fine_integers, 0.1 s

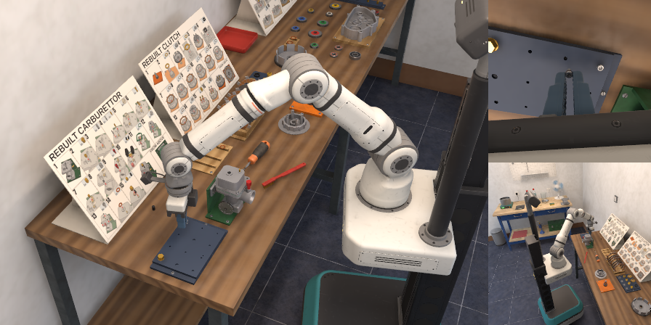R 613 241 914, 0 0 -100, 1 -100 0, 8. Base. Camera 287 1340 2119, 11 -75 -66, -99 -14 0
61335,24094,91441,-31383,-183,34,754,0,0,0

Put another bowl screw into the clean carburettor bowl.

59113,22156,95210,-31384,-46,38,529,-11,0,0
